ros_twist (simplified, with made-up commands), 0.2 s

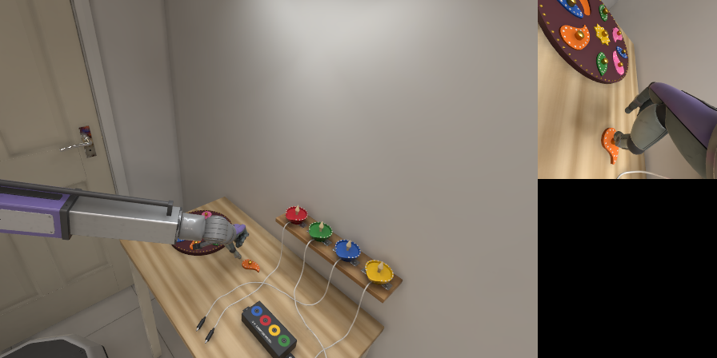R 756 -336 59, 32 -24 -92, 62 79 1, 21, tips 15 20 122, 15 75 123, 7 36 87, -9 31 78, -18 32 70. Base. Camera 293 -934 825, 59 61 -53, 75 -66 8

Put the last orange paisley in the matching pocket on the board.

twist: {linear: {x: 0.027, y: -0.106, z: -0.021}, angular: {x: 0.01, y: 0.00, z: 0.04}}
gripper: {position: 0.021}
thumb: {thumb_x: 0.000, thumb_y: 0.000, thumb_z: 0.000}
index: {index_x: 0.000, index_y: 0.000, index_z: 0.000}
middle: {middle_x: 0.000, middle_y: 0.000, middle_z: 0.000}
ring: {ring_x: 0.000, ring_y: 0.000, ring_z: 0.000}
little: {little_x: 0.000, little_y: 0.000, little_z: 0.000}
cmd_vel: {linear: {x: 0.000, y: 0.000}, angular: {z: 0.00}}
